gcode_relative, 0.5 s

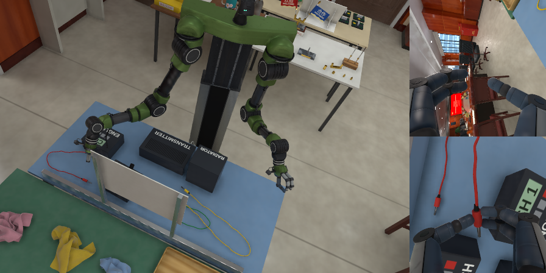R 454 -643 121, -14 -23 -96, -97 -15 18, 9, tips 0 -13 128, 12 12 130, -12 12 130. L 530 431 288, 88 41 -26, -24 -11 -97, 32, tips 0 25 130, 12 -24 131, -12 -24 130. Base. Camera 1356 -100 1631, -62 4 -78, -14 98 16

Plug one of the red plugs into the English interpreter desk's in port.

T1 G91 G1 X-64.0 Y-20.8 Z67.4 A-11.6 B13.1 C23.6 S0.0
